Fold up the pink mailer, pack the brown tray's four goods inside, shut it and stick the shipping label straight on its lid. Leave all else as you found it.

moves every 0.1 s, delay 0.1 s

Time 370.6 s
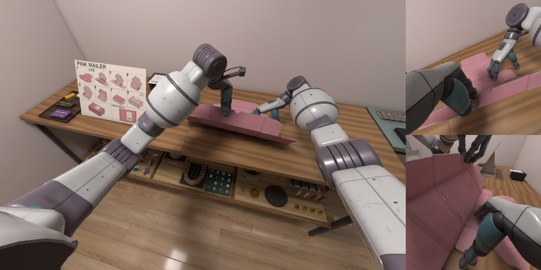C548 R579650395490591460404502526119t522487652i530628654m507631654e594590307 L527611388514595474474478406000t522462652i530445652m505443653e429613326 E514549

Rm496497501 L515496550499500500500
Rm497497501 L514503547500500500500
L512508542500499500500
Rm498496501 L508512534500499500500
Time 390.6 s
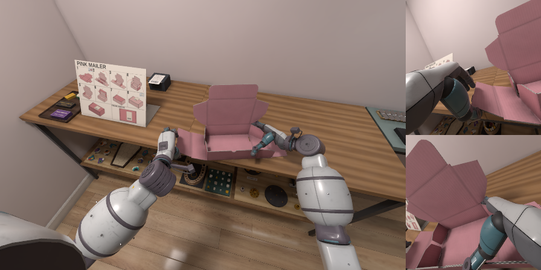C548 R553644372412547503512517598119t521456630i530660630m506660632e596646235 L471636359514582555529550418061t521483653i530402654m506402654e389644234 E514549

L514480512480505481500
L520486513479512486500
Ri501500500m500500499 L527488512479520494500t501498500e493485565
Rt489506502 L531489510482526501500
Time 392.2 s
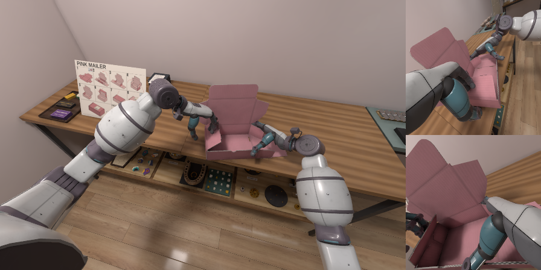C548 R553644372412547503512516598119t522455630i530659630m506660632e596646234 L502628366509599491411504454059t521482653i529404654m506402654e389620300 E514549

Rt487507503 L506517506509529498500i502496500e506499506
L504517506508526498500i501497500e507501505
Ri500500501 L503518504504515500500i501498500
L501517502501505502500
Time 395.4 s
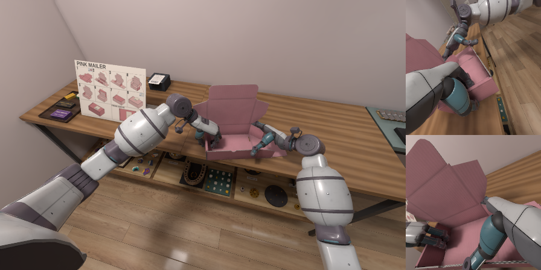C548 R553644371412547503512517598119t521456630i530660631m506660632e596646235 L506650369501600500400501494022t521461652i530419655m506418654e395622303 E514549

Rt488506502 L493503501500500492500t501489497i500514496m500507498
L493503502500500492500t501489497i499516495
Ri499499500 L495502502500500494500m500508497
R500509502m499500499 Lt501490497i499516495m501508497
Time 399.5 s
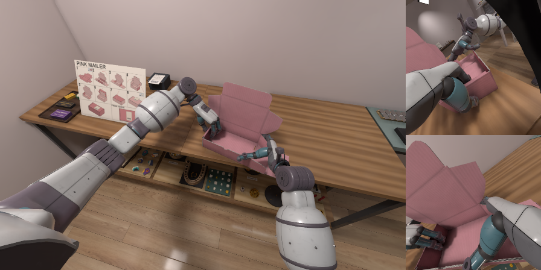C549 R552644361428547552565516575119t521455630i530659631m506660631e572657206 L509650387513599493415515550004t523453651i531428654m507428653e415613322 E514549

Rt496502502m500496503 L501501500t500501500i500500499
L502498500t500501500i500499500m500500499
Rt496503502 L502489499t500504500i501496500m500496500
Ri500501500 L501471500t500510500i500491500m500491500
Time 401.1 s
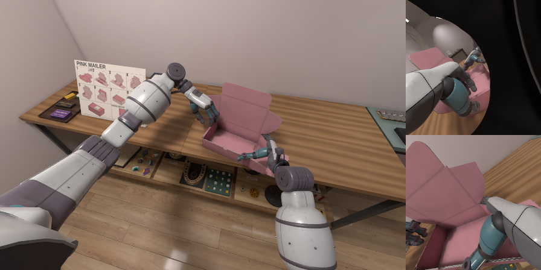C549 R552644361428547552565516575119t522456630i530660631m506660632e572657205 L504632389524596487416527547028t521466653i530418654m506418654e412610323 E514549

L502511503
Rt495503502 L502514503
Rm499497501 L501514502
L500514501
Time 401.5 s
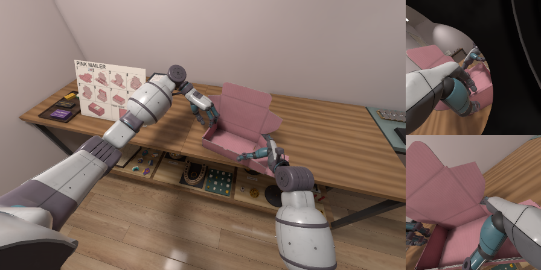C549 R552644361428547552565516575119t521456630i530660631m506660632e572657205 L505635390524596487416528547028t521466653i530418654m506418654e413611323 E514549

Rt495503501 L499516501m500500501
L500516501m500500502
R500506502501500499500 L500515501
Lm500501503
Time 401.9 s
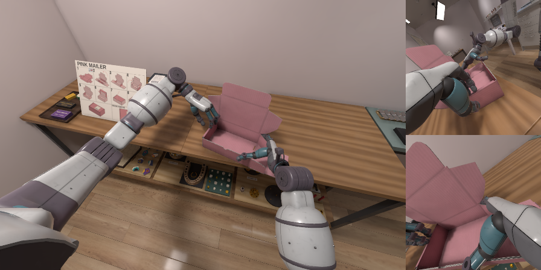C548 R552644362428547552565516575119t521457631i530660631m505661631e572657206 L505637391526596487417529547029t521466653i530417654m506417652e413612323 E514549

Rt495501500i500499500m500496501 Li499501500
hold
R502502504499500501500 Lm500501504
R504498504496500502500t494501500e511498507 L500513501m500502504
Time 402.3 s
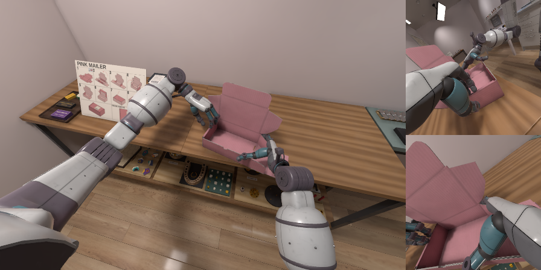C548 R552644362428547552565516575119t521457631i530660630m506661631e572657206 L505637391527595487417530547029t521466653i530418654m506417653e413612323 E514549

R517497499497500502500t496500499e523495500 L500503501
R533499491m500497502e530493488 L501490500m499502504
R545499485500500500500t503498500m500501501e534490480 L514486492500498504500
R548496482t504498499m500503499e535487479 L528485484501495505500m500501499
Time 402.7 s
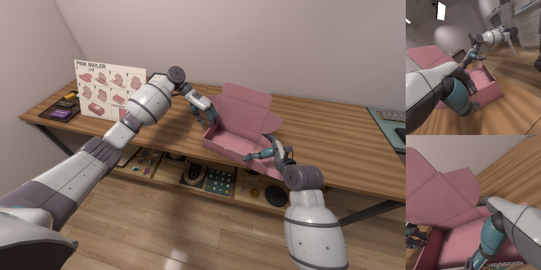C549 R559642359427547550564521574119t517457630i530659630m506657632e580655204 L505635389525596486416529547028t521466653i529418654m506418657e413611322 E514549

R533496486t504499499e524490485 L529493480502489508500m501500497
R513500494e509496493 L523501482503484511500
Rt501500500e501499499 L517505486503481512500m500499499
L516504487503481512500
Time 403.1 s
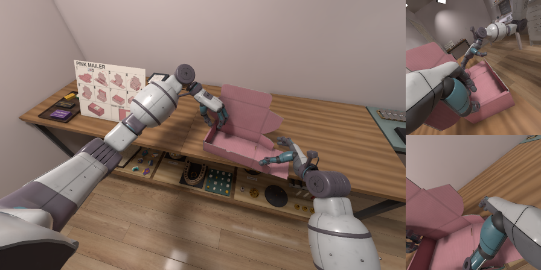C548 R572641354427547550564520574119t521456630i530659630m506660631e590651199 L515631383515598492408517534027t521466653i529418654m506419655e412612322 E514549

L516505487503482512500
R501502499 L515504488503484510500
L511503491503488507500
L506502495502493505500
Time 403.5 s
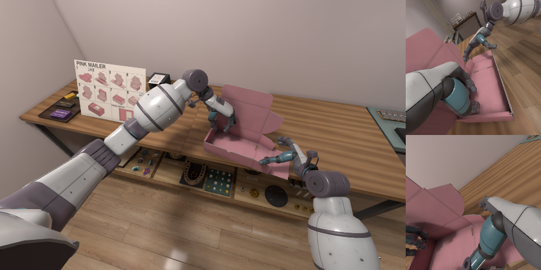C549 R572641354427547550564520574119t521456630i530659630m506660631e590651199 L521633378499600499400499508028t521466653i529418654m506418654e412613321 E514549

L502502498
L501501500500499500500
hold
hold
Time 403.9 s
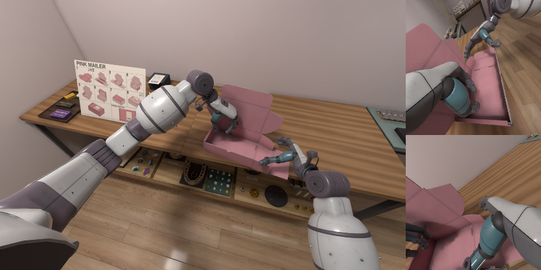C549 R572641354427547550564520574119t521456630i530659630m506660631e590651199 L523633377495600500400495501028t521466653i529418654m506418654e413613321 E514549

hold
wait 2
R500502499 L500501499
hold
hold
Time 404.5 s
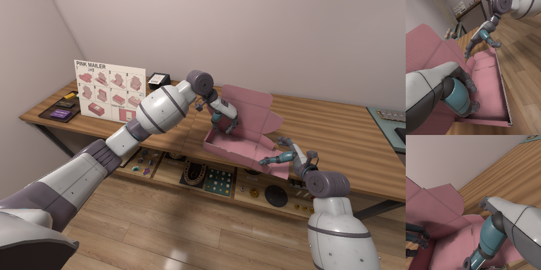C549 R572642354427547550564520574119t521456630i530659630m506660631e590651198 L523633377495600500400495501028t521466653i529418654m506418654e413613321 E514549

hold
Ri500500501
Rt500504505i500495507m500497503
Rt501513513i500484515m500491510
Rt499523518i500477519m500480518
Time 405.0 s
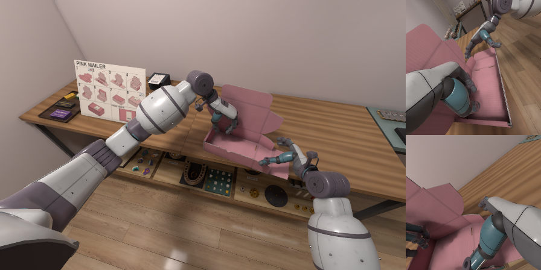C549 R572642354427547550564520574119t521457631i530659633m506659632e590651198 L523633376495600500400495501028t521466653i529418654m506418654e413613321 E514549

Rt499524515i500479514m500477517
Rt502517508i500484508m500485510
Rt501511505m500489506
Rt501508503
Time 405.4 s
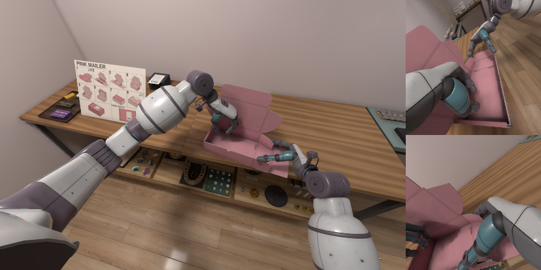C549 R572642354427547550564521574119t523480650i530631653m506636651e590651199 L523633377495600500400495501028t521466653i529418654m506418654e413613321 E514549

Rt500507503
Rt497506502i500501500m500498501
R508501505500496493500t496506501i500497500m500495500 L501513497500497500500
R519500510500489485500t496507501i500493500m500492500 L502531491500492500500
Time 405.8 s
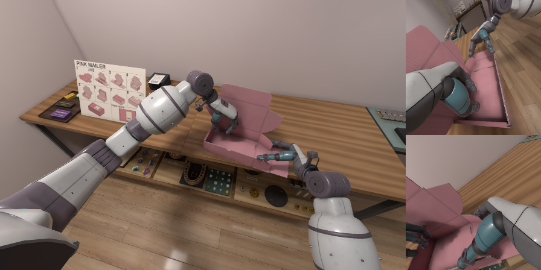C549 R572642354427547550564521574119t526486652i530628654m506630655e591651199 L523633376495600500400495501028t521466653i529418654m506418654e413613321 E514549

R527500513500484480500i500491500m500490500 L502540491500492501500
R530501513501483479500t493506502i500501500m500490500 L501536497
R530502513501483478500m500490500 L501526501
R529504513501483477500i500503500m500489500 L499521501t499503500
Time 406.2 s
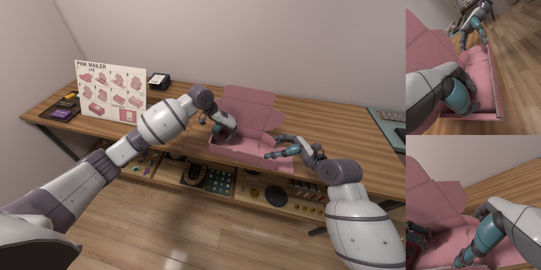C549 R581641358432564536552507585115t535485651i530621654m506619655e611642207 L524647374495600500400495492025t522464653i529418654m506418654e411619315 E514549

R528504513501484479500t483504501m500489500 L498517502t499504501
R526505511502485481500t481505502m500489500 L497516502t499505501
R518504509503488485500m500490500 L497513502t499504501i500499501
R511501507502492490500t497511503i500492501m500498500 L496513502i500497501
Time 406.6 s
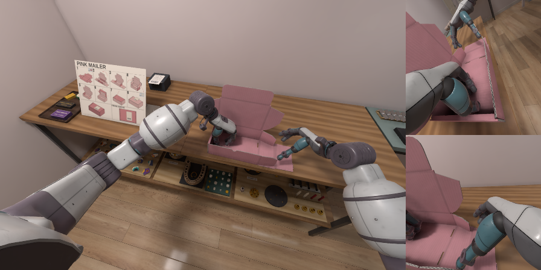C548 R593643363447582521532496595109t524486652i530624655m506605655e628629216 L525652374494600500400494492027t522466653i529420654m506419654e411621314 E514549

R505500504t499505501i500498500m500499500 Lm500498501
R502499503500499498500t500506501i500498500m500498500 L496513502i501495502
Rt500505500i500497500 Lt499501499m500498501
Rt500508500i500492500 Li501494502m500497501
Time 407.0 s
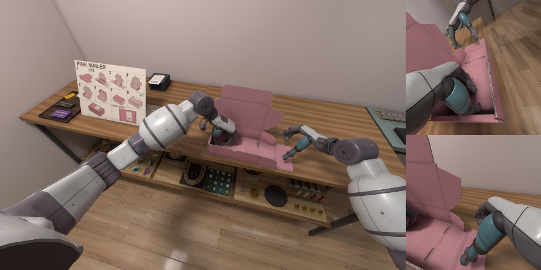C548 R596643364453586519524492597097t521493654i530620655m506601655e631626218 L525652374495600500400495492027t522467654i530421653m506419654e411621314 E514549

Rt500510500i500490500m500499500
Rt500509500i500490500 Li500492502
R499499503t500509500i500490500 Li500492503
R498499504t500509500i500490500 Li500491503m500497501
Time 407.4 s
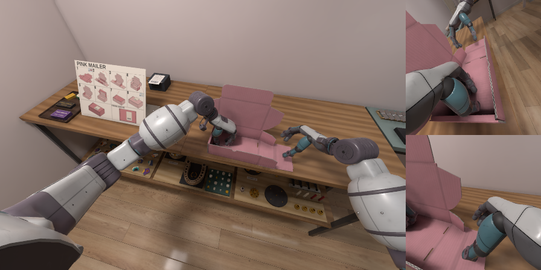C548 R596643364453586519524492597079t522505654i530609655m506599655e631626218 L525652374495600500400495492025t522465653i530421653m506419654e411621314 E514549

Rt500509500i500496500 Li500490503m500497501
Rt500508500i500496500 Lm500497501
Rt500508499i500493499m500496499 Lt498504501i500488503
Rt500498500i500499500m500499500
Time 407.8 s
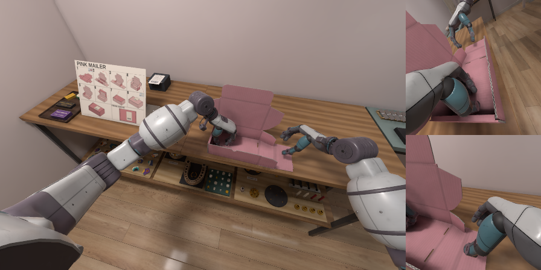C548 R596643364453586519524492597064t521515654i530601655m506599655e631626219 L525652374495600500400495492025t522465653i530421654m506418654e411621314 E514549

Rt500499500i500501500m500501500 Lt498504501i500487503
R496505506t500499500i500502500 Lt498504500
R491511509 Li500486502m499499501
R483511510t500501500
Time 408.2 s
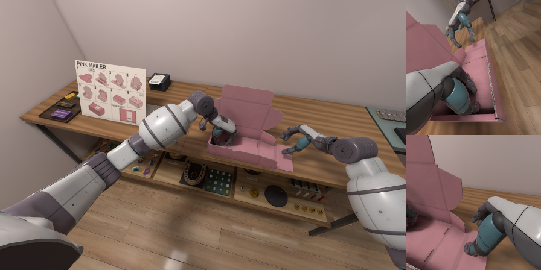C548 R595643365453586519524492597062t521516654i530599655m506598654e631627220 L525652374495600500400495492028t521466654i530421654m506416655e411621314 E514549

R477506509
R473501494500500498500 Li501485503m500499501
R472498474500500496500 Lt499503500i501484503
R466496470501497492500
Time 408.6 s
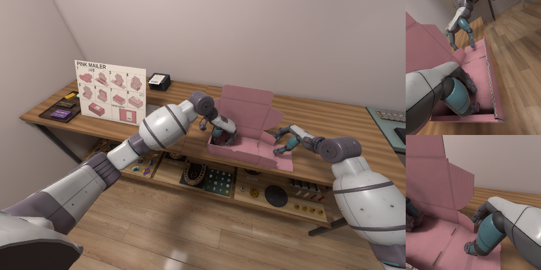C548 R586646366454587519524492597061t522517654i530598654m506599654e626630221 L525652374495600500400495493028t521467653i530421654m506417654e411621314 E514549

R459496479502493488500 Li501483503m500500501
R456498495504490487500i500498500 Li501483503
R458500507506490487500 Li501482503
R465501515509491488500i501498500
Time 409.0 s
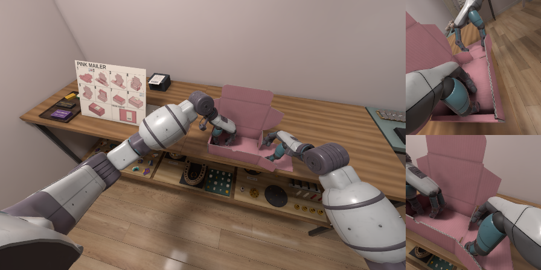C548 R571644356466592520514484598061t521518654i529599654m506599654e624633218 L525652374495600501400495492028t521467653i530420654m506417655e411621314 E514549

R471503519510493488500 Lt500502500i500482503
R479503520509496491500i501500500
R486503518506499494500t502499499i500501500
R493501512503501497500 Li500482503
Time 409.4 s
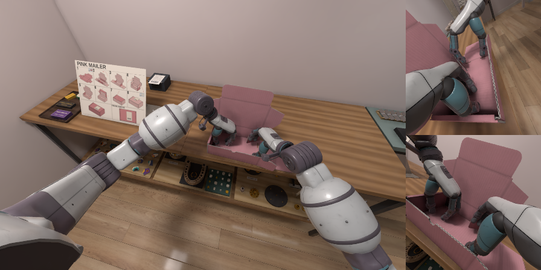C548 R559645363480593529500470596059t521518654i530597654m506598654e618636224 L525652374495600500400495493028t521467653i530419654m506417655e411621314 E514549

R497497504 L497514502499500500500i500481503
R500479495501503501500
R503459488501506504500t500500501 Lm499500500
R510461477495511506500 Lt499502499
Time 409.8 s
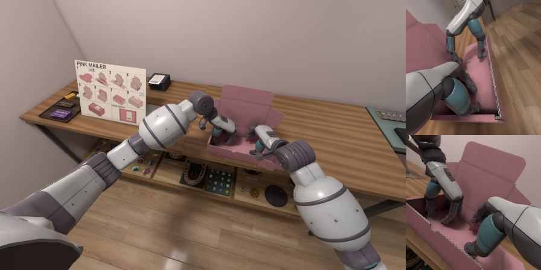C548 R557641364482593533502467594060t522518653i530598654m506598654e615638225 L524652374495600500400495493028t522466653i530419655m506417655e411621314 E514549

R519478465488514507500 Li500481502m500501500
R525497456487515508500
R527509453491514508500 Lt499505500i500480502
R521525463501513504500
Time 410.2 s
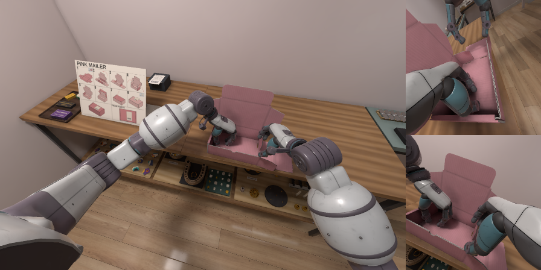C548 R564629349478594526522479595060t522518654i530598654m506598654e616638220 L525652374495600500400495493026t522464652i530418654m505418655e412621314 E514549

R512538480510513498500 Lt499505501
R508532506513509495500e472515462 Lt499503501i500493502
R509515532512504494500e483510499 Lt500497500i500501500m500501499
R502503547508502493500e484510530 Lt501493499i500505499m500502499
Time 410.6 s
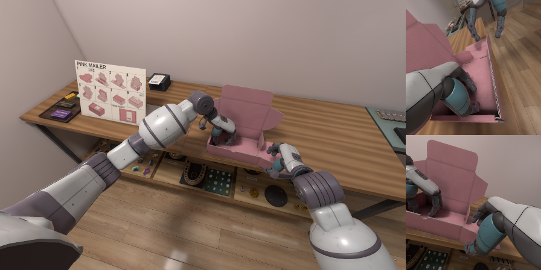C548 R570640341482590539538470587060t522518654i530598654m506598654e608643198 L524652374495600500400495493028t521466653i530416654m506418655e412621315 E514549

R488501548503502492500 Lt501495499
R473500540500499493500 Lt500503501i500500501m500498501
R463501531499494493500 Lm500497501
R461502520496491495500t505503500 L497512499i500496502m500496501
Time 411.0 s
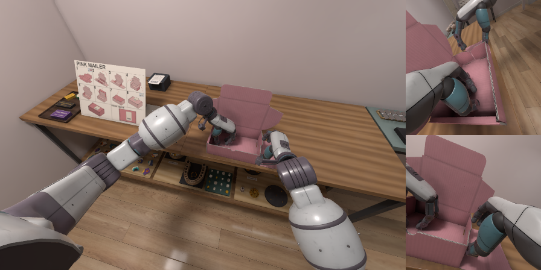C548 R567640359492589545535460585062t517515653i530598654m506598654e601647213 L524652374496600500400496492020t522462652i530421653m506421653e411621313 E514549

R463504512492491498500t508503500 Lt500504501i500493503m500495502
R472505505490494500500t506501500 Li500491503m500495502
R481504501491498502500e496499521 Lt501504500i500489503m500495502
R490501500494500502500t502499500 Li500488503m500495502
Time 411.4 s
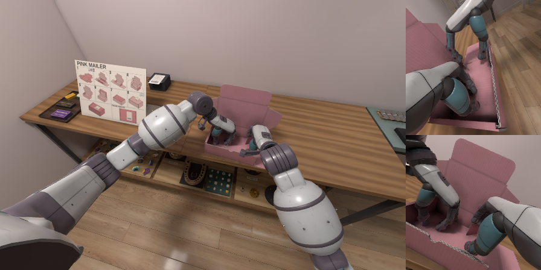C548 R553641364491593536523467592058t523520653i530598654m506598654e598647227 L524652374496600500400496493022t521465653i530424653m506420654e411621313 E514549

R497496502t501497500 Lt500503500i500487503m500494502
R505479500502503500500t501495500 Lt500501500i500485503
R513461496505508498500t500495500 Lt500499500i500484503m500494502
R525465487505509497500t499497500 Li500484503
